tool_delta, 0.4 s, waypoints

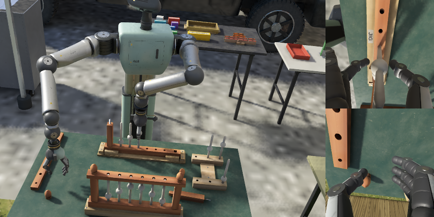R -429 1335 1270, 6 99 -16, 96 -1 30, 49, tips 0 -34 145, 23 33 147, 0 33 147, -23 33 147. L -22 1262 1530, 0 100 0, -5 0 -100, 39, tips 0 29 145, 23 -93 137, 0 -28 146, -23 -99 132. Base. Camera 2199, 5 57 82, 100 -9 0

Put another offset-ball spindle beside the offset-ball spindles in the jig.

R500500500500500500501t500500500i500500500m500500500r500500500 L504500411500500500502t500501500i500490491m500499501r500497497 B500500500
